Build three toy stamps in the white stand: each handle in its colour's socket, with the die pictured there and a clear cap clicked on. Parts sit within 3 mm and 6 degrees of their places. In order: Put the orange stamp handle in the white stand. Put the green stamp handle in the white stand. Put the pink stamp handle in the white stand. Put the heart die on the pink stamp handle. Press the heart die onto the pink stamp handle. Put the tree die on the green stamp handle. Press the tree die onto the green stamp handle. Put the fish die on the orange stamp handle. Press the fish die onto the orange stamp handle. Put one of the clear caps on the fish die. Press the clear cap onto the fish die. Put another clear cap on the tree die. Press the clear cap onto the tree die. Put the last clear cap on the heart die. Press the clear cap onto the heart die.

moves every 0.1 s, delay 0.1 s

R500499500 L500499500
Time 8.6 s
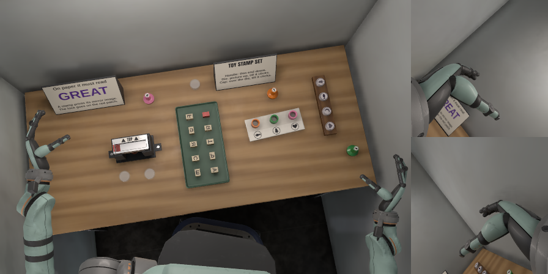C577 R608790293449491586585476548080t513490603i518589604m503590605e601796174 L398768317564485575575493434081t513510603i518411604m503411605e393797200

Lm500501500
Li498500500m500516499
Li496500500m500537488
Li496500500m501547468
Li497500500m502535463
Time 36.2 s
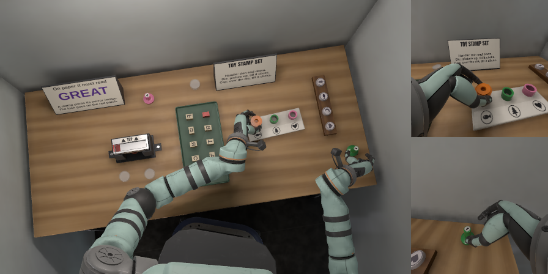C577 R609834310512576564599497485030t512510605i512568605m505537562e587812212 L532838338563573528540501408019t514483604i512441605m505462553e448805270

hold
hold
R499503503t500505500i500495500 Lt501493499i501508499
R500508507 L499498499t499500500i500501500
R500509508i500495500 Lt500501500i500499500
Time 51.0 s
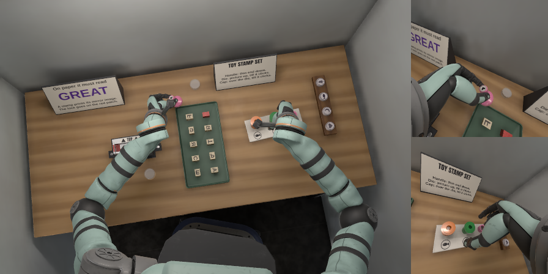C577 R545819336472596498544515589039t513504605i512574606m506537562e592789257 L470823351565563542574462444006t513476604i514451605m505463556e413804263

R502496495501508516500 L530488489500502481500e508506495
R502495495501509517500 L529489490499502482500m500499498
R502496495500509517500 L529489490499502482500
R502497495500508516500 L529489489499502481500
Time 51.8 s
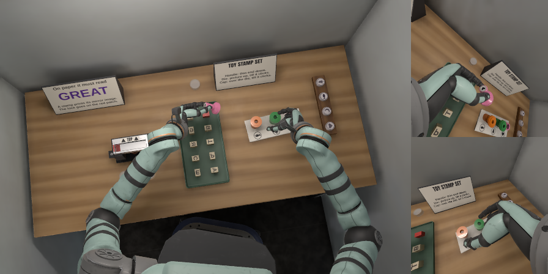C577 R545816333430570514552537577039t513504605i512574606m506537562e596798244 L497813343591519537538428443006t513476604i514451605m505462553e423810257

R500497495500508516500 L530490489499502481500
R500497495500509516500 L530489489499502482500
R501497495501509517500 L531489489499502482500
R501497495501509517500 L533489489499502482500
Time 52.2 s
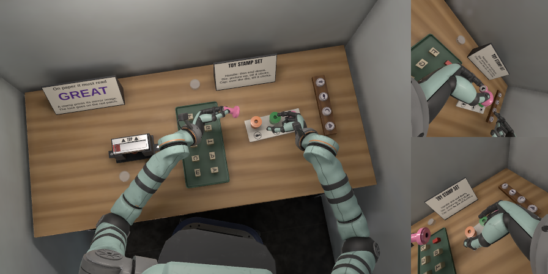C577 R545815331417550524551550570039t513504605i512574606m506537562e595802237 L511809338594494534515419444006t513476604i514451605m505462553e431813253

R500497495501508516500 L534488488500502482500
R499497495501508516500 L533489489500502484500
R499496495500509517500 L529493491500502489500
R499497495500509517500 L523496494500501495500
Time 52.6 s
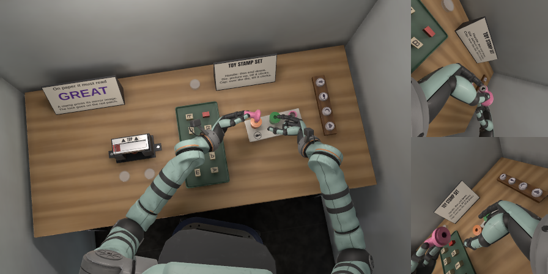C577 R545813330411528536546562564039t513504605i512574606m506537562e591807229 L525804333591473531494417444006t513476604i514451605m505462553e440815250

R499497494501508516500 L512497497
R499496494501509516500 L504498498
R498496495501509517500
R498497495501508517500
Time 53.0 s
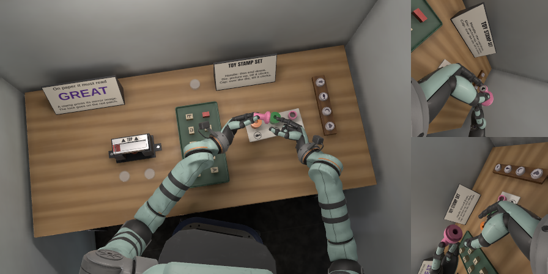C577 R545811328413505548537571560039t513504605i512574606m506537562e586812222 L529804332591472531494417444006t513476604i514451605m505462553e443815249

R497497494501508516500 Lt503485496
R498496494500509516500
R498495494500509517500
R498495494501508515500
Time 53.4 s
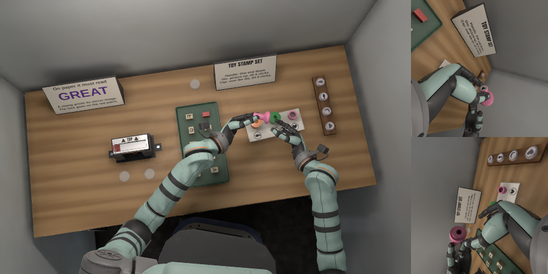C577 R544809326421483559525579556039t513504605i512574606m506537562e578815215 L529804332591472531494417444006t514475604i514451605m505462553e443815249

R499497496501505509500
hold
hold
R499498500
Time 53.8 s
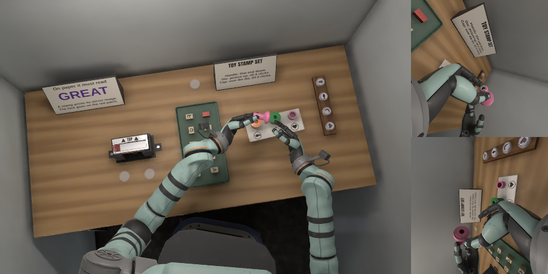C577 R544809326425476562521580556039t513504605i512574606m506537562e575816213 L529804332591472531494417444006t514475604i514451605m505462553e443815249

hold
R498497498500502503500 L499498499500500499500
R498496496500505509500e496502493 L498498499
R497496495501506512500e499501492
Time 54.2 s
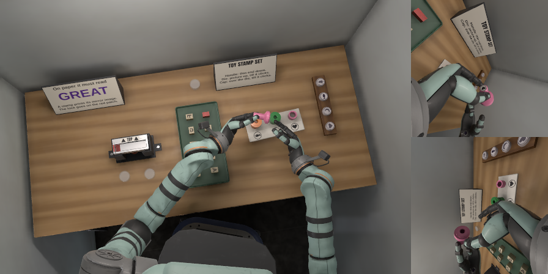C577 R544808325429472565518582555039t513504605i512574606m506537562e573817211 L528804333590471531493417445006t514475604i514451605m505462553e443815249

R498496496501505510500e498501493
R499496497500503507500e497501496
Re499500498
hold
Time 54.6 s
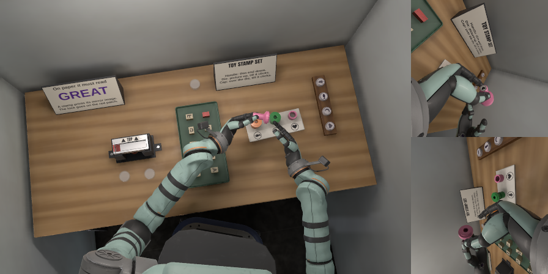C577 R544807324436464568512583555039t513504605i512574606m506537562e573817209 L528804333590471531493417445006t514475604i514451605m505462553e443815249

hold
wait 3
R498499499
hold
hold
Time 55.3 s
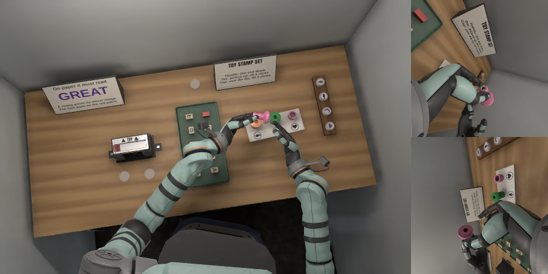C577 R543807324436464568512583555039t513504605i512574606m506537562e572817209 L528804333590471531493417445006t514475604i514451605m505462553e443815249

hold
R495495504t500504500i500497500e504499507
R490492509501499501500e507498514
R488492512t500504500e502499516
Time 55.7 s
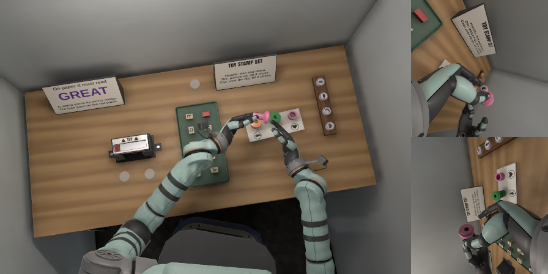C577 R541806327436464567511583555035t513507605i512572606m506537562e574817212 L528804332590471531493417445006t514475604i514451605m505462553e443815249

R488492511500500500500t500504500i500497500e499499515
R491493508e500498512
R494495504t500504500i500497500e502498508
R497497501t500504500i500497500
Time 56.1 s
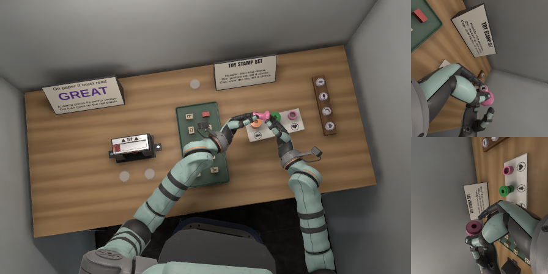C577 R538804331436464568511583555030t513511605i513570606m506537562e574816217 L528804333590471531493417445006t514475604i514451605m505462553e443815249

Ri500496500
Rt500504500i500495500
Rt500504500i500495500
Rt500504500i500494500
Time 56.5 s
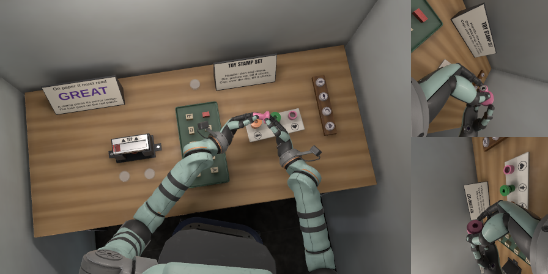C577 R537803331436464568511583555023t513515605i513564606m506537562e574816217 L528804333590471531493417445006t514475604i514451606m505462553e443815249

Rt499504500i500493500
Rt499499500i500493500
Rt500504499i501495499
Rt501511498i501490497m500500498
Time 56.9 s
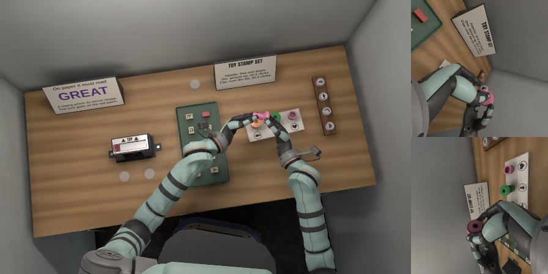C577 R537803331436464568511583555021t513515605i513560606m506537562e574816217 L528804333590471531493417445006t514475604i514451606m505462553e443815249

Rt502517496i502486496m500500497
hold
Rt501517496i502485496m500500497
Rt501516497 Lt501489497i501511496
R499498499m500500497 Lt500496499i500504499
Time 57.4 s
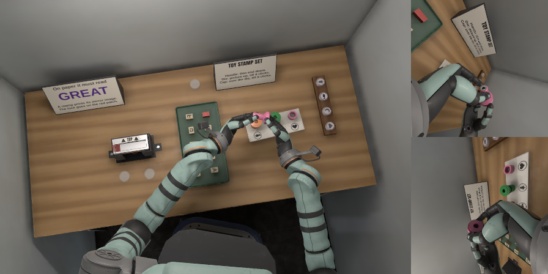C577 R537803331436464568511583555018t513517604i513559605m506537558e574816217 L528804333590471531493417445006t514475604i514451605m505462553e443815249

R499497499 L500497499t500501500i500499500
Lt500501500i500499500
Rm500500498 Lt500502500i500498500
Lt500502500i500498500
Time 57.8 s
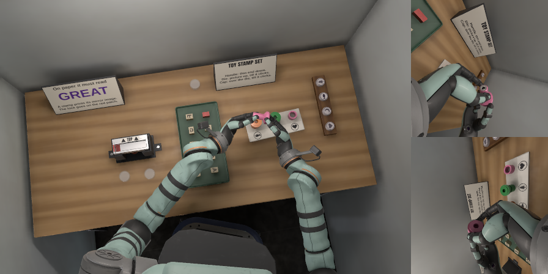C577 R537803331436464568511583555018t513517604i513559605m506537555e574816217 L528803333590471531493417445009t514477604i514449606m505462553e443815249

Lt500506500i500493500m500500501
Rm500501498 L499499499t500510500i500488500m500499503
L497499498t499514500i499484500m500501505
L488502495t499509500m500500505
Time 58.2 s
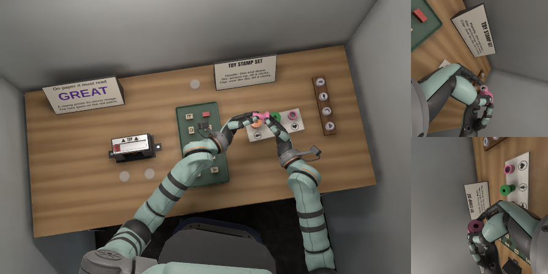C577 R537803331436464568511583555018t513517604i513559605m506538553e574816217 L528803332590471531493417445024t514487605i513437606m505462556e443815249

R501499499 L479505492501500501500m500500505e476501495
R505502496500500497500 L474505491504502506500m500501504e470500497
R509504494499500493500 L476503492507504512500m500501503e472497501
R511505498498500489500 L484500495508504515500e479496506
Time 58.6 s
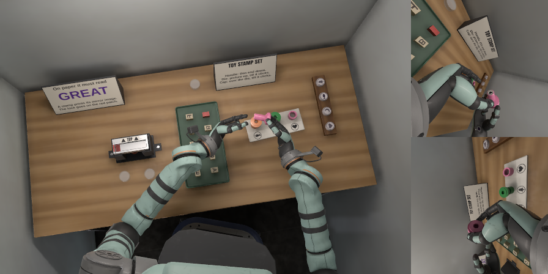C577 R539804330434467568515583554019t513517604i513559605m506538553e576816216 L518806329594478528499420440032t513491605i513431606m505463561e432815248

R511506503498500485500 L492497498509504516500
R511506506498500483500 L496496500509504516500
R511505506498500482500 L497495500509504516500
R510505505497500482500 L496496499509504516500
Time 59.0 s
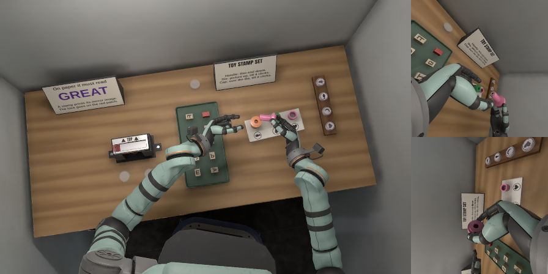C577 R544808332428487568535578552018t513517604i513559605m506538553e579814219 L516806329598499520514431429032t513491605i513431606m505463562e427813252

R509503505497500482500 L496495499509504516500
R509503506498500482500 L496495499509505516500
R510503506498500482500 L496496499509505516500
R511502506497500482500 L496496499509504516500
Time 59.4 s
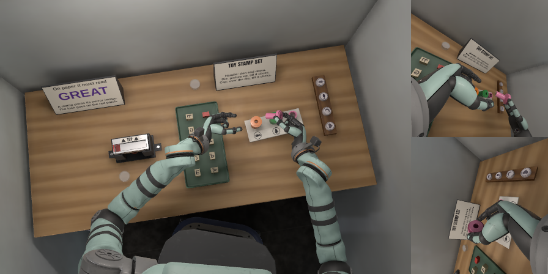C577 R549811335428510568555568549018t513517604i513559605m506538553e582813224 L514805329597520515524446419032t513491605i513431606m505463562e424810258

R510501507497500483500 L497495499509504516500e494491515
R510502506498500483500 L497496499509504516500
R510502506498500482500e507494512 L497495499509504515500
R509503506498500482500e506494513 L497495499508504515500
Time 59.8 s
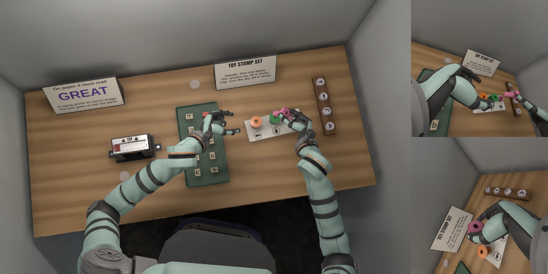C577 R554814338433531567571553546018t513517604i513559605m506538553e585810229 L512805329590541514529465411032t513491605i513431606m505463562e422807263

R508503506498500482500e503495512 L497496498508505516500
R508505505497500482500e501495511 L497496498509505516500
R508507504497500482500e501496510 L497496498509504516500
R506507504498500482500e500496510 L497496499509504516500
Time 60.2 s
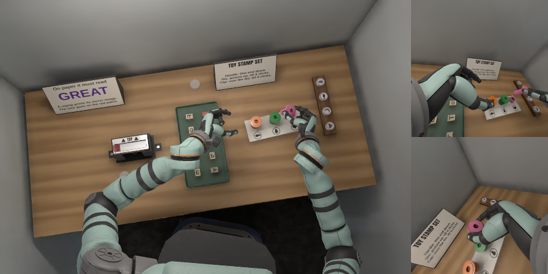C577 R558817341444551565583533545018t513517604i513559605m506538553e586808234 L511804329579559515529484406032t513491605i513431606m505463562e421804269

R506508504498500482500 L498497499508504515500
R506507504498500482500 L498496499506503511500
R506508504498500482500 L498497498504502508500
R505511504498500483500 L499498498503501504500
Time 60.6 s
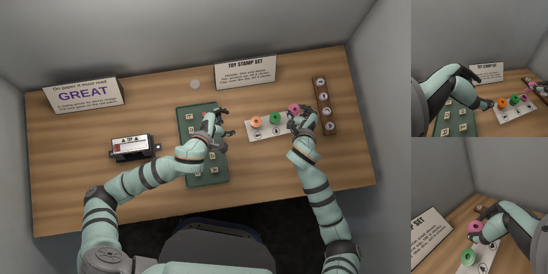C577 R561822343460567563589511544018t513517604i513559605m506538553e585807237 L509804329568571518527499404032t513491605i513431606m505463562e422801272

R505513504498500485500
R503516502498500490500e500497506
R501518500499500495500e501498503
R501511499500500498500
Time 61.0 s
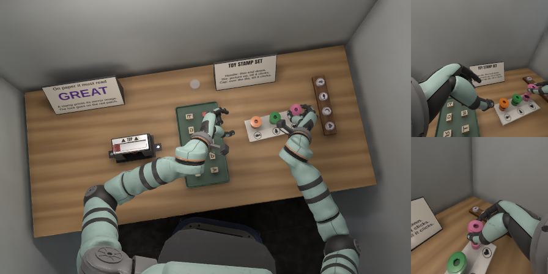C577 R563830344472574561590498544018t513517604i513559605m506538553e585806239 L509804328567571519526500404032t513491605i513431606m505463562e422801272

R500503499 L500498499
hold
hold
R499499500497500499500
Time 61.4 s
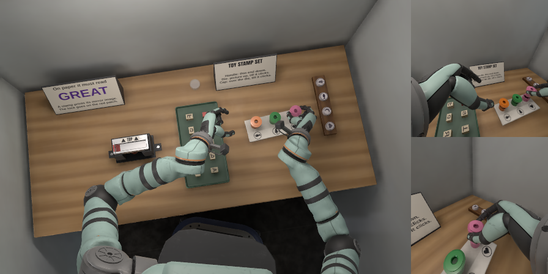C577 R563831344472574561590497544018t513517604i513559605m506538553e585806239 L509804328567571519526500404032t513491605i513431606m505463562e422801272

R499500501495500499500
R499504501
R500507500499500500500
R500508499
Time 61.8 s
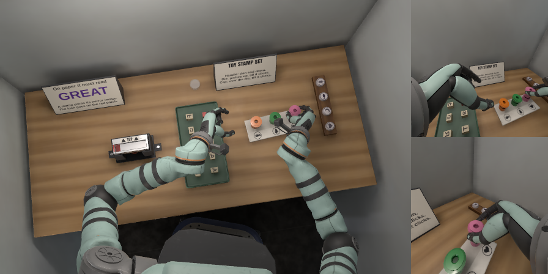C577 R563833345473577558590499544018t513517604i513559605m506538553e584806241 L509804328568571518526500404032t513491605i513431606m505463562e422801272

R500508498
R500509498
R500507499t502516496
R500504499
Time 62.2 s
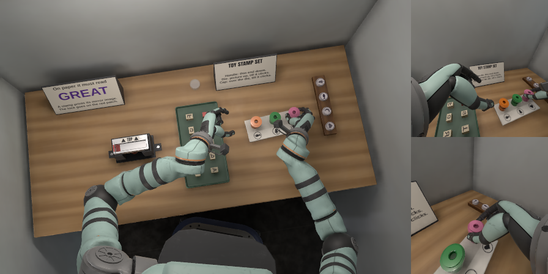C577 R563837344473577557590499544018t513517604i513559605m506538553e583806240 L509804328568571519526500404032t513491605i513431606m505463562e422801272

hold
hold
R499498499t501511498i501489498 L492500502500496500500
R499497500t500504499i500496499 L484502506500491500500
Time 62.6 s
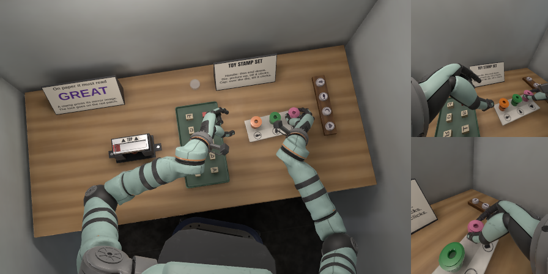C577 R563838344473577557590499544018t514517604i513560605m506538553e583806240 L508804329567571520529500404032t513491605i513431606m505463562e422802271

Rt500499500i500501500 L477504509500487500500e497504493
R500498499t500499500 L471505512500484500500e497505491
Rt500498500i500501500 L469505513500482500500e499506490
R500498499t500498500i500502500 L468506513500481501500
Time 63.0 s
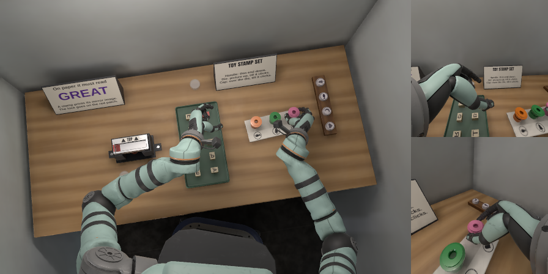C577 R563838344473577557590499544022t514515604i513562606m506538553e583806240 L496807335561571534549500413032t513491605i513431606m505463562e420804267

R500498499t500495500i500506500m500500501 L468506513500481501500
R500496499t499493500i500508500m500499505 L469505513500481500500
R501487496t499495500i500506500m500498506 L469505514500481500500e505504495
R500478493m500499506 L469506514500482500500e504503497
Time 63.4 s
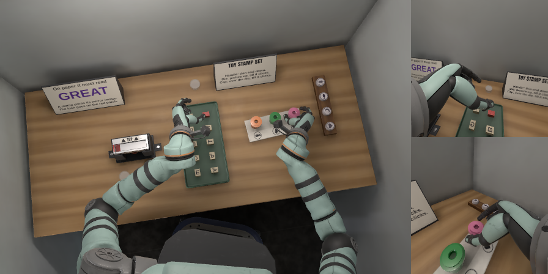C577 R563835344473577557590499544031t513509604i513569606m506537557e583806240 L482810342549572550572499430032t513491605i513431606m505463562e422807263

R493472486m500500505e502502494 L470505514500482501500e506503498
R484471478501498500500 L472505512500483501500e508503499
R473479472501497501500 L477503510501486500500e506502500
R465487469502497502500 L484502506501490500500
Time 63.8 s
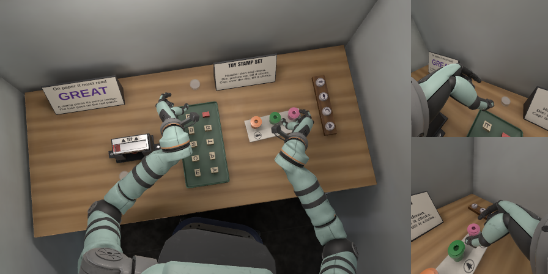C577 R556825335471576557589499546032t513509604i512570606m506537562e582809235 L470812348535572560586499449032t513491605i513431606m505463562e424808262

R462490469502497502500 L491500503500495501500
R462492468502496501500e483510483
R462492468502496501500e484508483
R463492469501497502500e481508484
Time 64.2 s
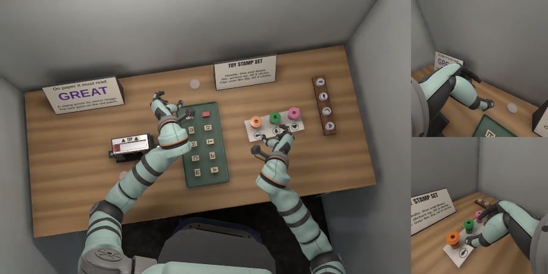C577 R539821322466574558586499551032t513509604i512570606m506537562e574814227 L467813349532572561588500453032t513491605i513431606m505463562e425808262

R462492469501497502500e480508484
R463492469502496501500e481507484
R464491470502496501500e482505485
R467492472501497501500e483504487
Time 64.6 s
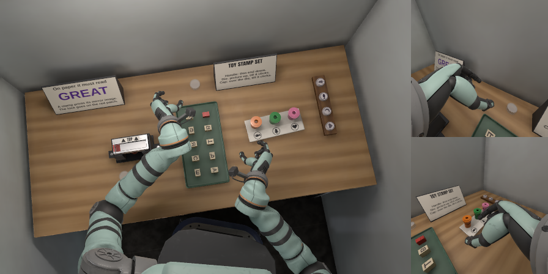C577 R523818309462572558583499555032t513509604i512570606m506537562e566817220 L467813349532572561588500453032t513491605i513431606m505463562e425808262

R475494478501497501500
R483496485501498501500
R491497492
hold
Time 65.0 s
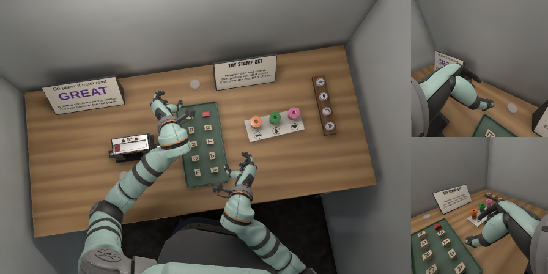C577 R514816302460571558582499557032t513509604i512570606m506537562e561818216 L467813349532572561588500453032t513491605i513431606m505463562e425808262

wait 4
R501499499
hold
R501499499
hold
hold
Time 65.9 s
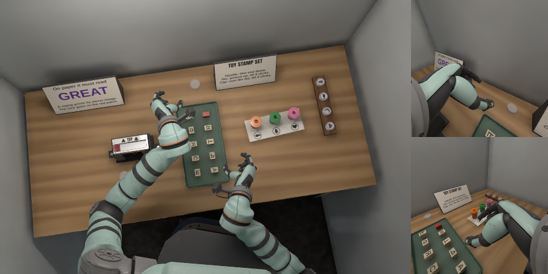C577 R514816302460571558582500557032t513509604i512570606m506537562e561818216 L467813349532572561588500453032t513491605i513431606m505463562e425808262

B500499499
B500493492
B500481479
B499467464
B498456451
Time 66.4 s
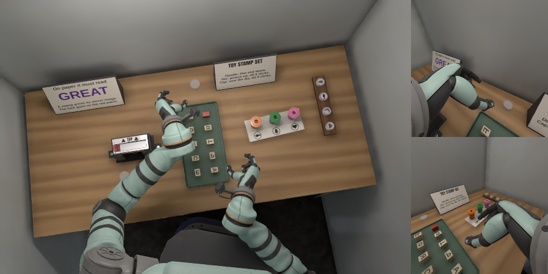C577 R522816301463571560584499554032t513509604i512570606m506537562e569818211 L477813350535572560586499449032t513491605i513431606m505463562e436808265

B497447441
B497441434
B496440433
B496441434
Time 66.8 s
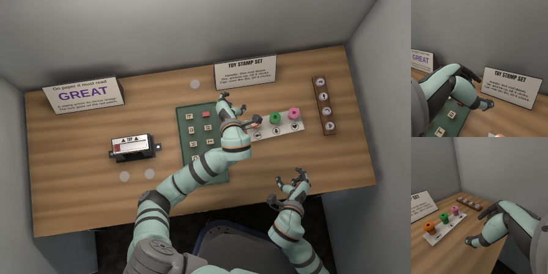C577 R564817288474571566593500537032t513509604i512570606m506537562e592818190 L529813345545572552576500434032t513491605i513431606m505463562e472808270

B497445439
B498453447
B498464459
B499477473
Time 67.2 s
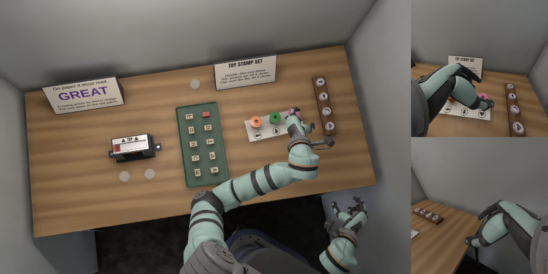C577 R599816269485571569598500520032t513509604i512570606m506537562e608818170 L574813331553572544563501422032t513491605i513431606m505463562e502808268

B500490488
hold
hold
hold
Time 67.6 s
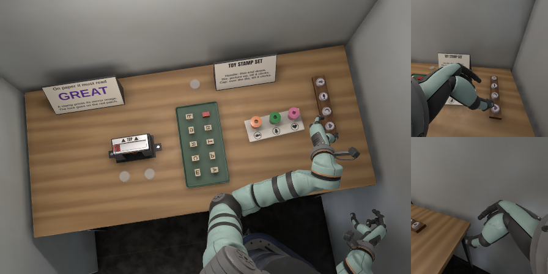C577 R604816265488571570599500517032t513509604i512570606m506537562e609818168 L581813328555572542560500420032t513491605i513431606m505463562e506808267

hold
hold
hold
hold
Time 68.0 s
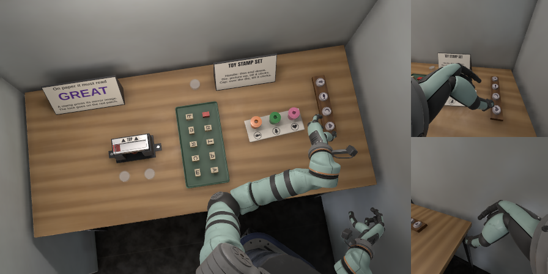C577 R604816265488571570599500517032t513509604i512570606m506537562e610818168 L582813328555572542560500420032t513491605i513431606m505463562e506808267

hold
hold
L502508501500501500500t500502500i500498500
L504518502499502500500
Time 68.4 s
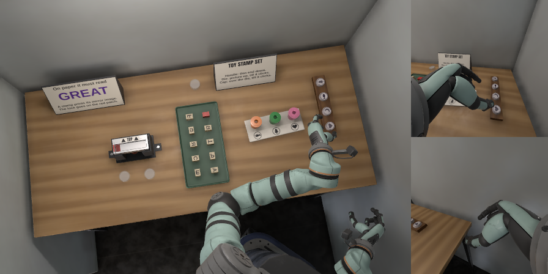C577 R604816265488571570599500517032t513509604i512570606m506537562e610818168 L581813328555572542560500420032t513491605i513431606m505463562e505808268

L505528504498503501500
L507535506497504501500e496495508
L508537507498504501500e498494509
L508534507498503500500e502496507
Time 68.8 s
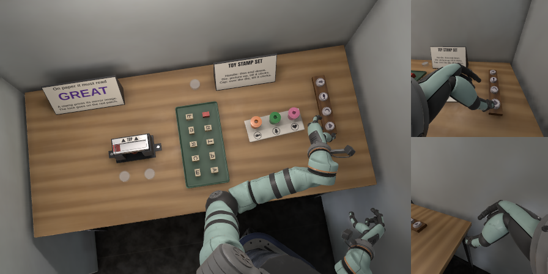C577 R604816265488571570599500517032t513509604i512570606m506537562e610818168 L584827331556574537556498417034t513493605i513429606m505463562e504806270

L507527505e505498504
L505518503e506499503
L503508501
L501501499
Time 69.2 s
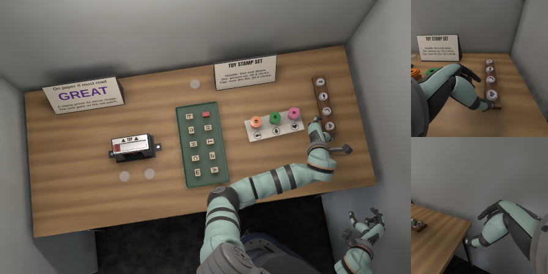C577 R604816265488571570599500517032t513509604i512570606m506537562e610818168 L587839333557575535555497416034t513493605i513429606m505463562e506806271

hold
hold
L503502501t500497500i500501500
L506506503t500495500i500503500
